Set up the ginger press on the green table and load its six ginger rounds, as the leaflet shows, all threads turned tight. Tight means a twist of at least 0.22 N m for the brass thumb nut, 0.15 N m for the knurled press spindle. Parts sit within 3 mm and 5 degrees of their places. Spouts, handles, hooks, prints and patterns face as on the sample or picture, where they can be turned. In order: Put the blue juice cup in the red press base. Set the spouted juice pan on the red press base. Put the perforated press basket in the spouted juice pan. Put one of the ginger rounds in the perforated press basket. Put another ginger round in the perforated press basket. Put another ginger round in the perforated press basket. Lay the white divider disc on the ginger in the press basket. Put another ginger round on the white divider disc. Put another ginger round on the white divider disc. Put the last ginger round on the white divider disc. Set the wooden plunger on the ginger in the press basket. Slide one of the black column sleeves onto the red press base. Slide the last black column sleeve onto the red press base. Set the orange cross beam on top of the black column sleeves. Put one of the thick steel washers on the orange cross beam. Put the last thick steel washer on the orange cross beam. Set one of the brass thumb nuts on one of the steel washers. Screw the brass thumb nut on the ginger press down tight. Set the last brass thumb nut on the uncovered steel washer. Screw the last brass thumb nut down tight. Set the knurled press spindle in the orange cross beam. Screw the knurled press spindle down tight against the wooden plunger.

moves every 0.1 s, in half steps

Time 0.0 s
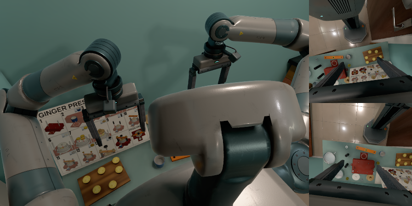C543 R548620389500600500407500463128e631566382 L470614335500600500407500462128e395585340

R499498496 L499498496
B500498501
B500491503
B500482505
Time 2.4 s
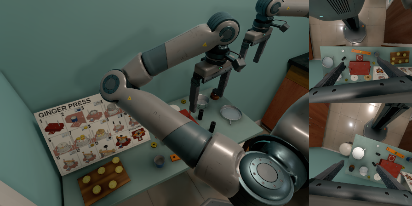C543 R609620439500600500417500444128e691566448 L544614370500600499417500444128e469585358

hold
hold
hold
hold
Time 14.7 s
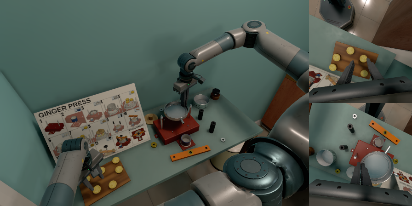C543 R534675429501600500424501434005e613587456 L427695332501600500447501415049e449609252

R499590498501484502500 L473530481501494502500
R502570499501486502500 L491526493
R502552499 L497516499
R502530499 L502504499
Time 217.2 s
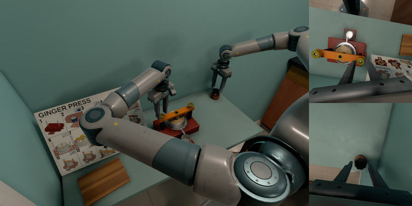C543 R598694485500600500457500590063e675598460 L502668408500600500426500432041e454604338

R499542498
R499528498
R501514497 L501498497
hold
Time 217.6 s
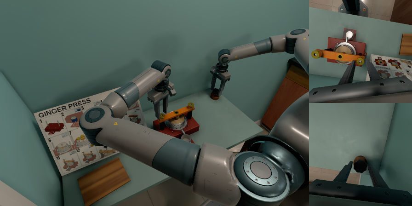C543 R598699486500600500457500590063e674601460 L502668408500600500426500433041e454604338

hold
R501498497500500500483
hold
hold
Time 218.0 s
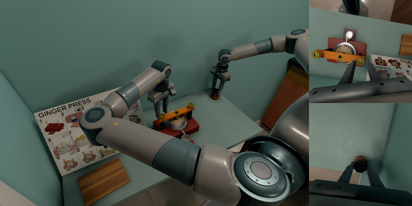C543 R598699486500600500457500590048e674601460 L502668408500600500426500433041e454604338

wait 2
R499496496500500500496
R499492496 L498496494
R499470496 L489484483
R498442494502498499500 L478470466
R480420478502486499500 L456470438
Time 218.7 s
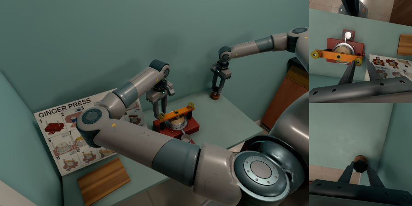C543 R598693485500600500456500590048e675599460 L500665405500600500426500433041e453603335

R458410459500470500500e472458505 L439480412
R436414442500460500500e452460508 L428498400e461494391
R424422433500456500500e441460508 L429514403500500500509
R421430430500454500500 L444536423
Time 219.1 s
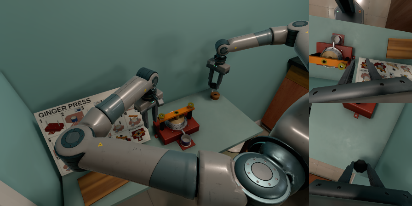C543 R586678475500600500436500577048e670591461 L487666388500600501426500433050e446602316

R423432430500454500500 L462552448
R421434430498454501500 L480556471
R420436429498456501500 L492548486
R419440427500456500500 L498532494
